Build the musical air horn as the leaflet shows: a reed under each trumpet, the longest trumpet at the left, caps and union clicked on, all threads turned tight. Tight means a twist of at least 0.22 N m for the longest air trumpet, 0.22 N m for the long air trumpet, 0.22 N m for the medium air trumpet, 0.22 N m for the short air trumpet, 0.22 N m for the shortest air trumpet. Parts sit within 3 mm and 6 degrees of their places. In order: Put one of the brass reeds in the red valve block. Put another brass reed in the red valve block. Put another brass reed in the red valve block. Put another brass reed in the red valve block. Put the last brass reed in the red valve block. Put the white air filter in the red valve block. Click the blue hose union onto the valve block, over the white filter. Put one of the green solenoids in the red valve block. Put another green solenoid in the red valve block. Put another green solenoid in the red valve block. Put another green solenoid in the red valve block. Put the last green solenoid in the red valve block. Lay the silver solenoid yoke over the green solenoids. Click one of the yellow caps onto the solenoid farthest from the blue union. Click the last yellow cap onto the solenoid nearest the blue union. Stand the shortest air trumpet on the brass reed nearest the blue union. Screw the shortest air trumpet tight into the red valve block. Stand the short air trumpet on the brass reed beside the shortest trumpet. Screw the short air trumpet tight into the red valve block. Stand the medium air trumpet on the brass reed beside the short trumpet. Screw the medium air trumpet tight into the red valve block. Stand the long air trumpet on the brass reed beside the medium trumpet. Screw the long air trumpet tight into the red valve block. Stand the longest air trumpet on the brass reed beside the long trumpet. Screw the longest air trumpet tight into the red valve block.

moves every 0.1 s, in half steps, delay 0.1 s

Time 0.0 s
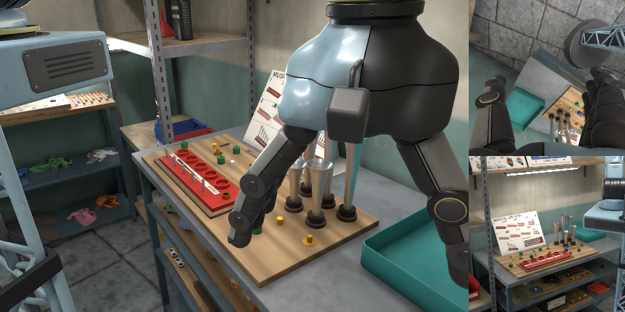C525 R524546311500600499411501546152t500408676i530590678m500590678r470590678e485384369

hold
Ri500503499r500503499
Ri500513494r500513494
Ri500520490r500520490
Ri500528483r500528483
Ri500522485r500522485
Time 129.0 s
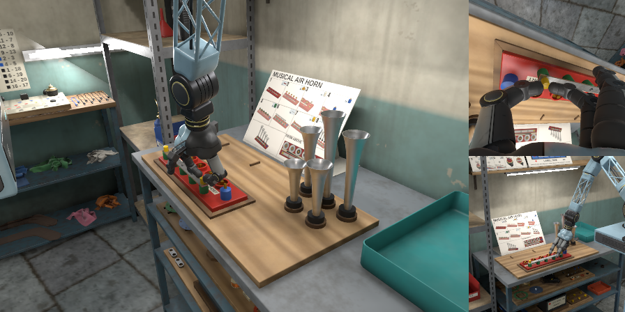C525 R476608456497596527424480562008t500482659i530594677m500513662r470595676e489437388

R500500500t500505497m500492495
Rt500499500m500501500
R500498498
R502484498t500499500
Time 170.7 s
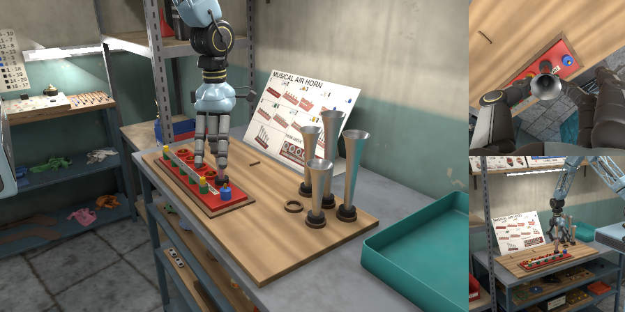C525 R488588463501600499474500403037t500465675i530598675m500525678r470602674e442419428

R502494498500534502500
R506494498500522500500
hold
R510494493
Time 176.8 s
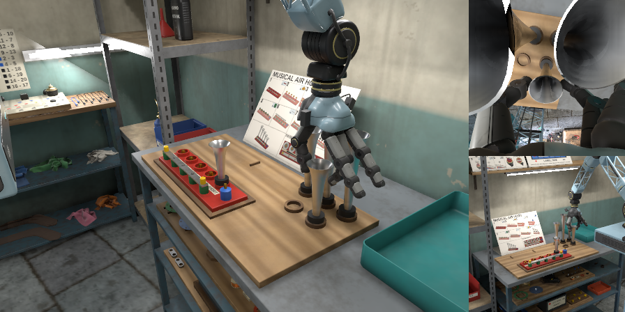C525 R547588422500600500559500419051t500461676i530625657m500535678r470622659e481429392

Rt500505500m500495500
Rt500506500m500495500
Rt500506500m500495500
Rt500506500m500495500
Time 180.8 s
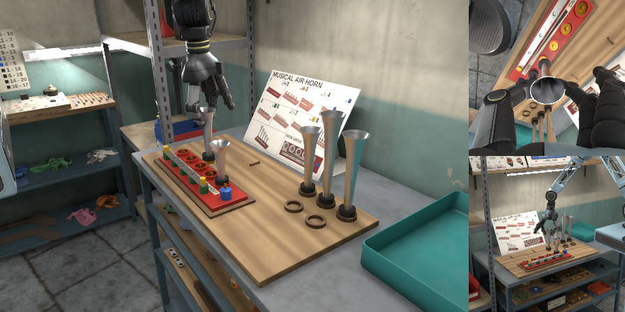C525 R480572479503600506541493591029t500472675i530594676m500525677r470602674e460414404

R498510500
R500512498
R500512498
R500512500
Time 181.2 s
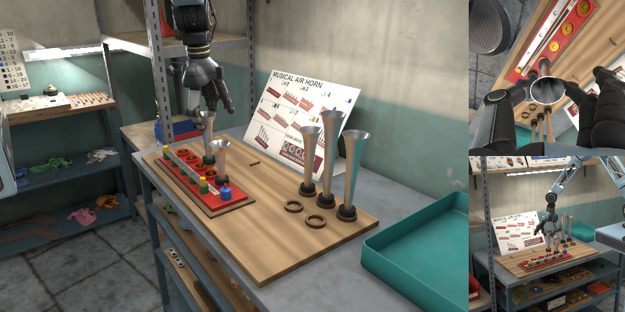C525 R480575479503600506541493591029t500472675i530594676m500525677r470602674e460416405

R500510500
hold
hold
R500498500
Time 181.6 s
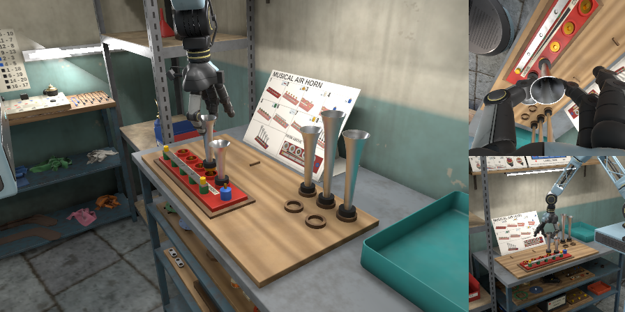C525 R480577479503600506541493591029t500472675i530594676m500525677r470602674e461416406

hold
R500500500
R500502498
R500502498
R500502498
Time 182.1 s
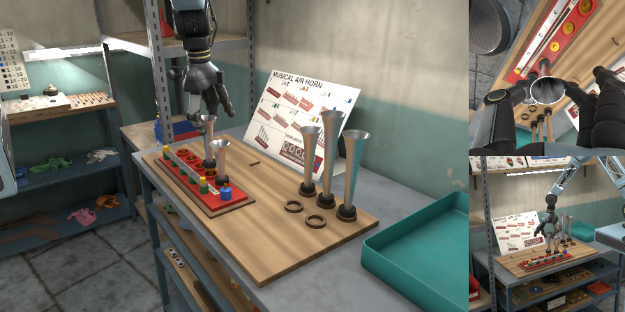C525 R480577479503600506541493591029t500472675i530594676m500525677r470602674e461417406

R500502496
R500504496
R502504496
hold
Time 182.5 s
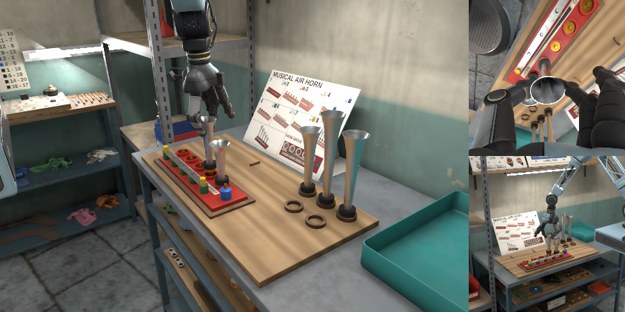C525 R480578478503600507541493591029t500472675i530594676m500525677r470602674e461417406

R500502498
R498504498
R500506498
R500506500
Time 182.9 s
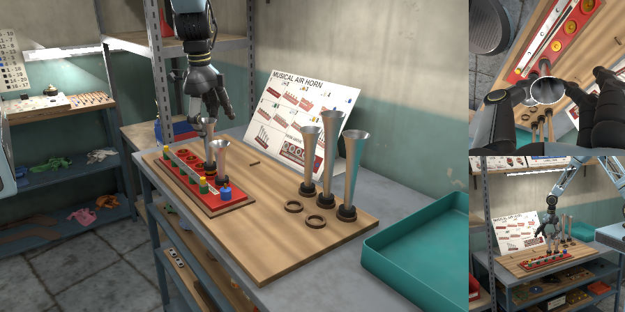C525 R480579478503600506541493591029t500472675i530594676m500525677r470602674e461417407

R500504500
hold
hold
hold
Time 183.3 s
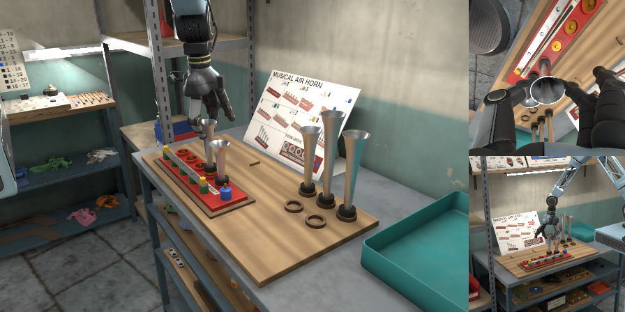C525 R480580478503600506541493591029t500472675i530594676m500525677r470602674e461418407

R500500498
hold
R500502500
R500504500
R500504500
R500504498
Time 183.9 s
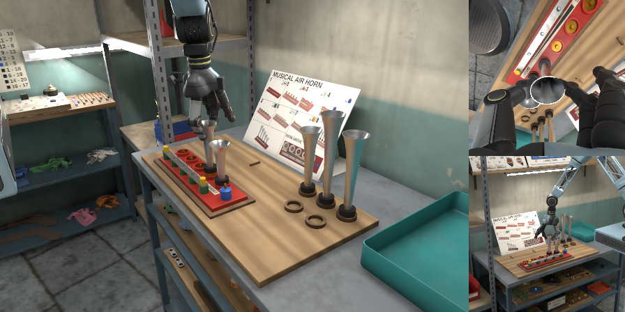C525 R480581478503600506541493591029t500472675i530594676m500525677r470602674e462418407

hold
R500500500
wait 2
R500500498
R500502498500504500500
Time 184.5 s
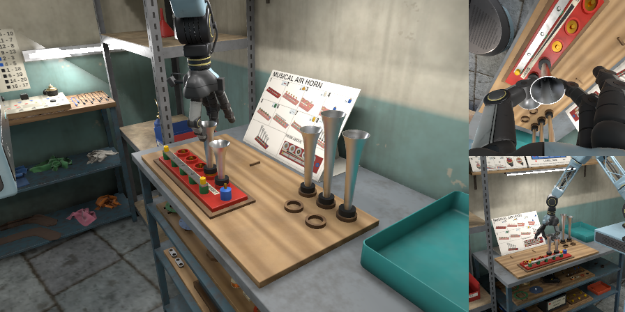C525 R480581478503600506541493591029t500472675i530594676m500525677r470602674e462418408

R500502500500526500500
R500502498500552500500
R498502500500576500500
R500502500500592500500
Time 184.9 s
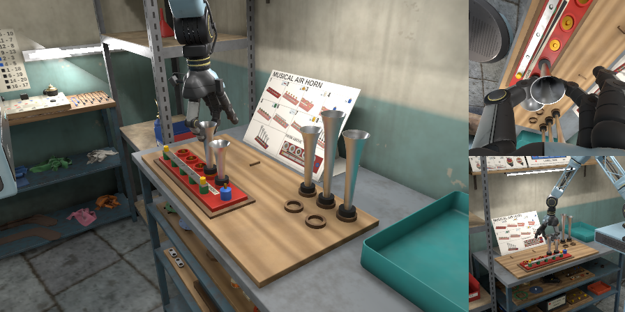C525 R480582478504600506557493582029t500473675i530594676m500525677r470602674e458417411

R500502500500602500500
R500502500498606500500e447498546
R500502500498606500500
R500502500498604498500
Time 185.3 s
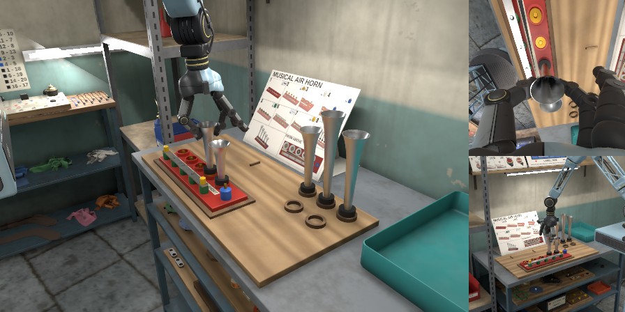C525 R480582478506600501599493514029t500473675i530594676m500525677r470602674e445416422

R500502500498604498500
R500502500500606498500e461508537
R502502500500606498500
R502502500500604500500
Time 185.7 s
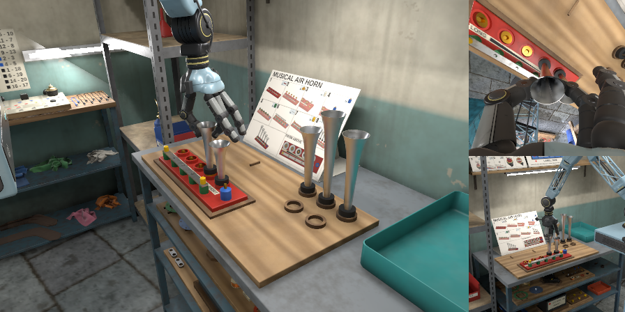C525 R480582478506600496580493440029t500473675i530594676m500525677r470602674e436417430

R502502500498604500500
R502502500498604500500
R502502500498604498500
R502502498500604498500
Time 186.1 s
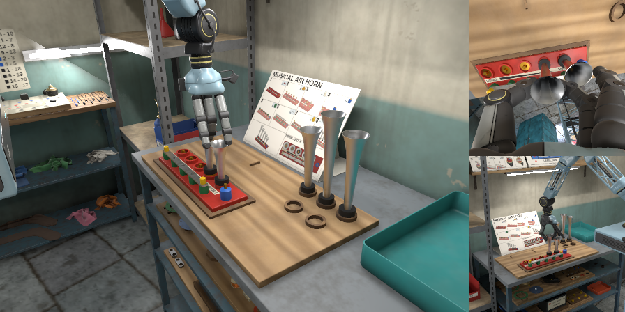C525 R480582478501600494515493401029t500472675i530594676m500524677r470602674e429420437

R502502498500604500500
R504502498498602500500
R502502498498588500500e464518533
R502502498498568500500e453522540
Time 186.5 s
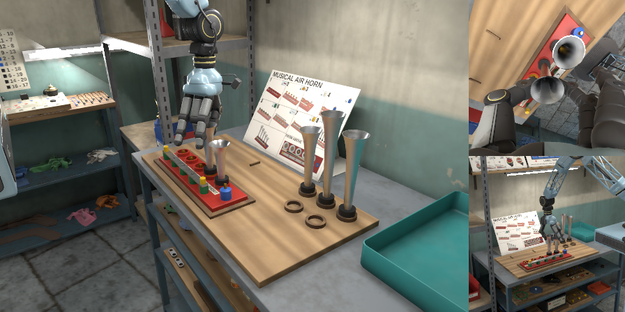C525 R480582478496600495443493418029t500472675i530594676m500525677r470602674e422422443

R502500498500538500500
Re483510513
hold
hold
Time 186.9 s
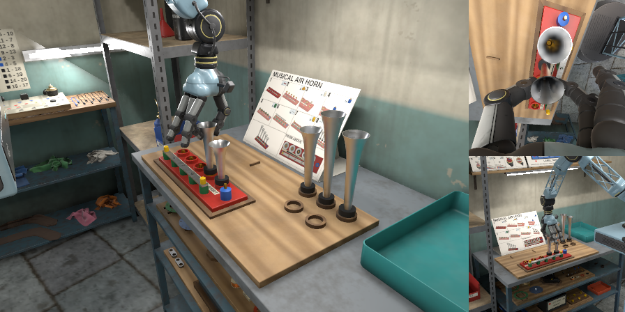C525 R480582478495600496425494435029t500472675i530594676m500525677r470602674e417425446

Rt500511497m500479492r500506497
R502500498500496500500t500504499m500492497r500502499e493506509
R502500498500494500500t500499500m500500501r500499500e487508511
R502500498500494500500m500501500e489508509
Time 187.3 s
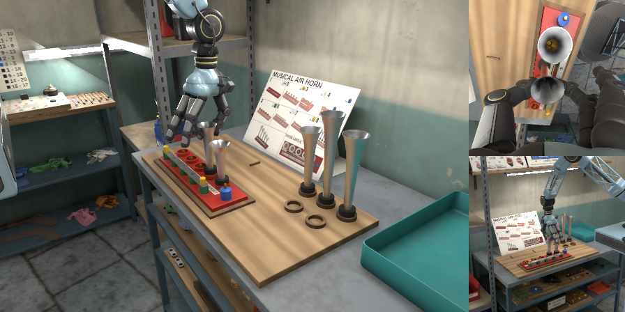C525 R480582478495600496426494434030t500472675i530594676m500525677r470605672e416425447

Rt500499500r500498501
R500498498500494500500t500499500m500500499
R500494498500476500500t500497500i500506497m500503500r500505498
R498490498500452500500t500492500i500513494m500508500r500508495
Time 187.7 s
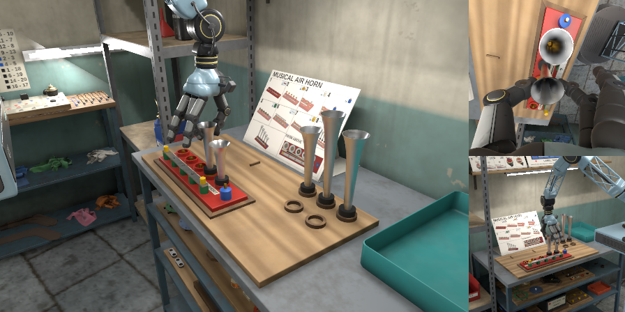C525 R480582478495600496429494430033t500470675i530594676m500527678r470602674e415425447

R498488498502424500500t500487500i500517491m500511500r500513491
R498488498502404498500t500488500i500516490m500510500r500508495
R500490498504396500500t500494500i500513490r500513490
R500492500506394500500t500498501i500512490
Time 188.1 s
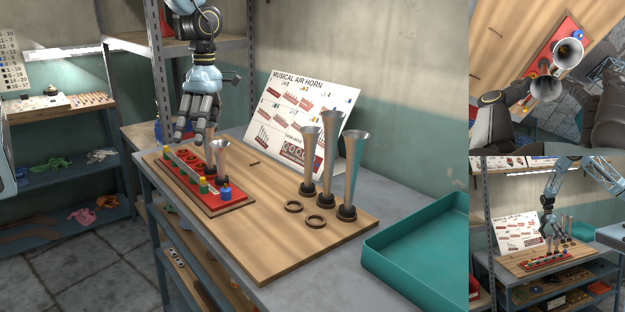C525 R480579478499600495481495402056t500459675i530613666m500538678r470613667e419420441

R502494498506396502500i500509492r500509492
R502496500506398502500i500506495r500506495
R502498500504398504500r500504496
R502498500502396504500
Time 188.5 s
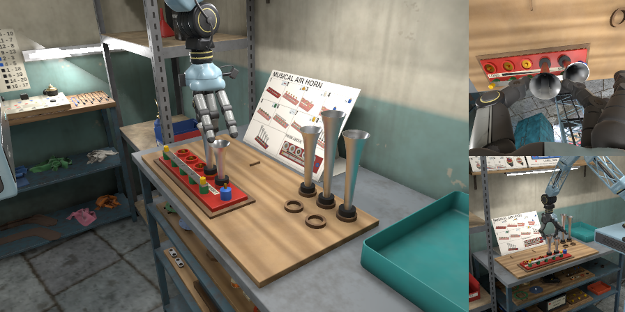C525 R481578478501600498547498412058t500458676i530623658m500539678r470622659e426417434

R502498500502394502500i500501500
R500500502502394502500r500505496
R500500502500396502500r500505496
R500500502500396502500e552500464
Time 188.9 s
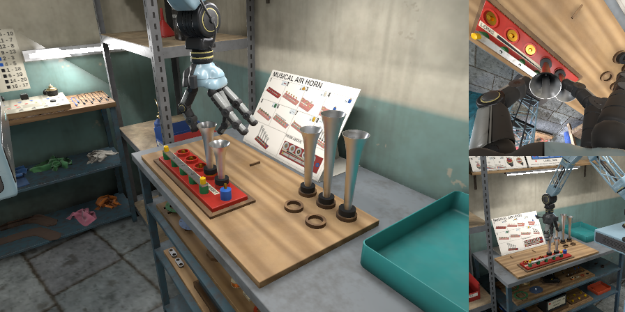C525 R481578478501600500598499481058t500458676i530625656m500539678r470621660e438415426

R500500502500394502500
R500500500500394502500
R498500500500394502500
R498500502502394502500
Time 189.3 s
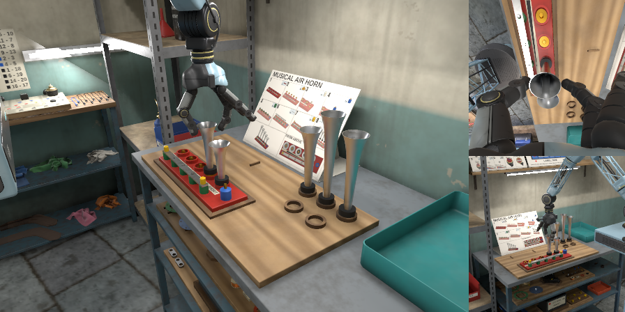C525 R481578479500600500582500557058t500458676i530625657m500539678r470625657e448416418

R498500500502396502500
R500500498500396500500
R498500500500394500500
R498500500500394502500
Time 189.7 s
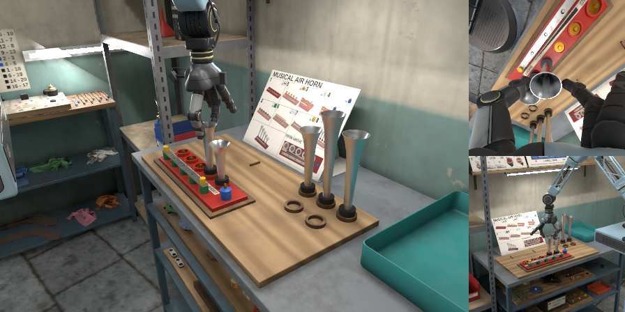C525 R480578479501600500518500598058t500458676i530625657m500539678r470625657e457417412

R498500500500396502500
R498500498500396500500
R498500498500396500500
R498500498500398502500e549522462
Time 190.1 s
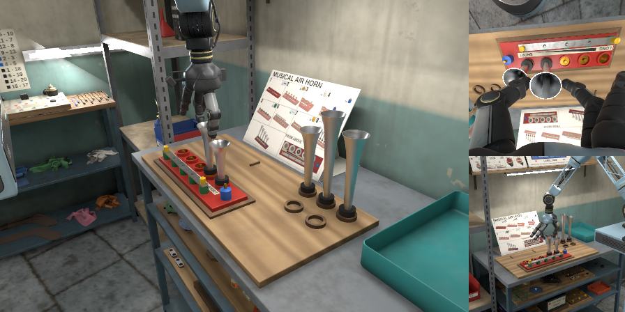C525 R480578479501600500442500582058t500458676i530625657m500539678r470625657e466421405

R500500498500402502500
R502500498500404500500
R498500498502404500500
R498500498500404500500
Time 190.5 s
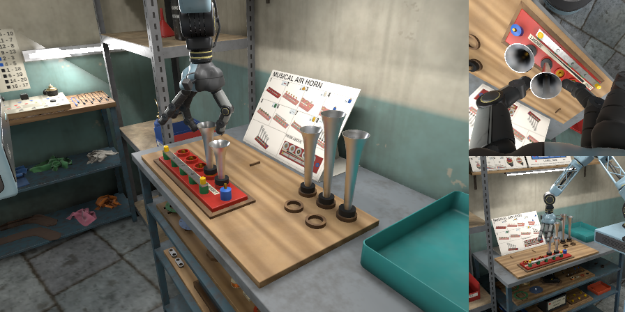C525 R480578478500600500405500530058t500458676i530625657m500539678r470625657e473424400

R502500498500406502500
R502500500500412502500e540532469
R500500500500434500500
R500500498500466500500
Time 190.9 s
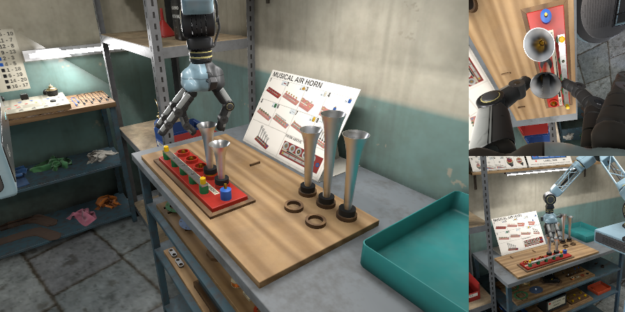C525 R480578478500600500410500456058t500458676i530625657m500539678r470625657e483431392

hold
hold
hold
R500500500502504500500t500503500m500497500
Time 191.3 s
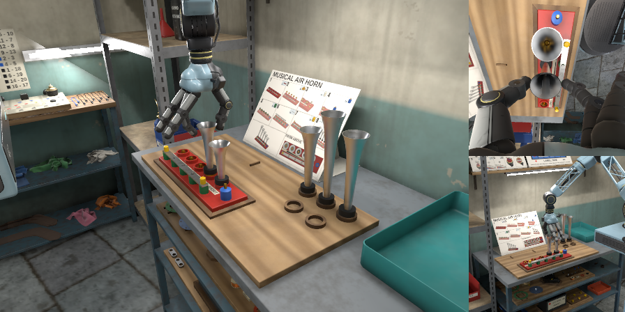C525 R480578478500600500414500448058t500458676i530625657m500539678r470625657e483432392

R500500500500506500500t500505500m500496500
R500500500t500505500m500496500
R500500500500502500500t500501500m500496500
R498500500500502500500m500496501
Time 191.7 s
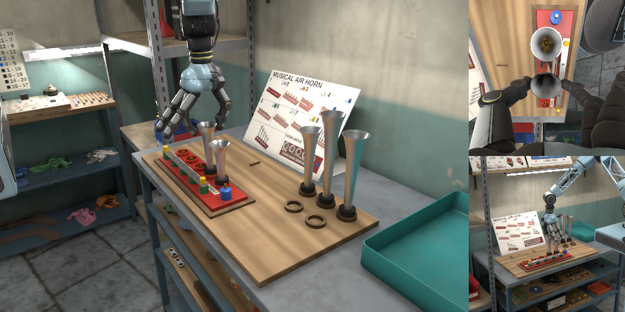C525 R480578478500600500413500451051t500461676i530625657m500535678r470625657e483432392

R498498498500502500500t500499500m500496501
R500500500500502500500m500495500
R500500500500506500500m500494500
R500500500500526500500m500494500
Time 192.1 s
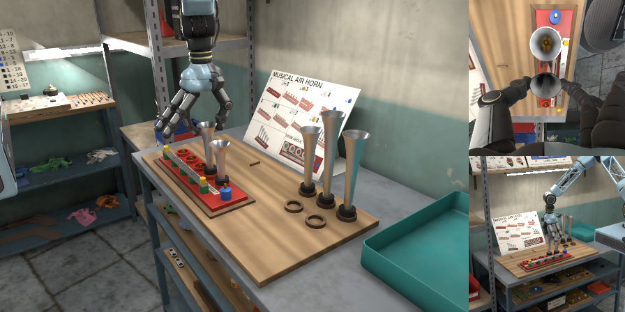C525 R480578478500600500412500452048t500460676i530625657m500531678r470625657e483431392

R500500500500548500500t500505499i500499501m500494498r500499501
R500500502500570498500t500509498i500496504m500488496r500496504e475480520
R500498502500586498500t500513497i500491507m500483494r500492507
R500498502500596500500i500491507r500492507
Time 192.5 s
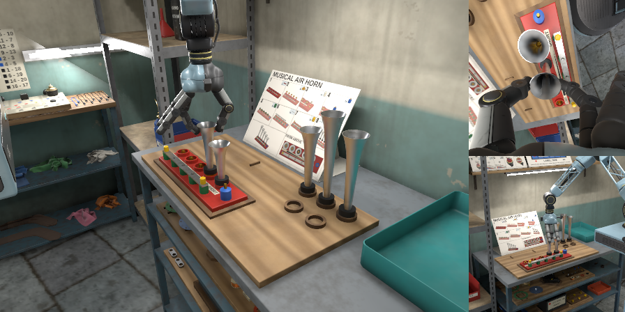C525 R480579478500600500400500491041t500463675i530622659m500527678r470623659e479429395

R500498502500598500500t500511498i500492506m500482495r500492507
R500496502500598500500i500492506r500491506
R500496502500598500500i500492505r500493505
R502498502500600498500i500492505m500482494r500496503
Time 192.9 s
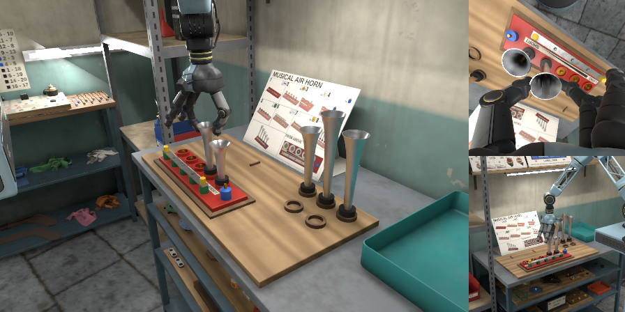C525 R480579479500600500426499567039t500464675i530610668m500527678r470608670e469422403

R502498502498602498500i500492505
R502498500498602500500i500492505
R502498500500604500500i500492504
R502498500500604498500
